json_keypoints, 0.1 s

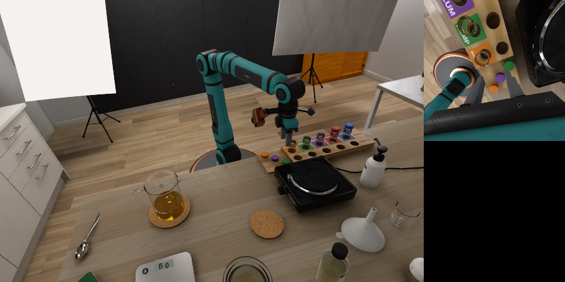R 496 128 1011, 0 1 -100, 98 -20 0, 44. Base. Camera 1166 -327 1603, -79 17 -59, 28 95 -12
{"arm": {"points": [496.0, 126.1, 1130.5, 464.6, 134.1, 1010.6, 527.5, 121.0, 1010.5]}, "base": [0.0, 0.0, 0.000]}

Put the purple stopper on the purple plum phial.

{"arm": {"points": [496.4, 85.6, 1096.7, 464.8, 93.2, 976.8, 527.4, 78.7, 976.6]}, "base": [0.0, 0.1, 0.000]}
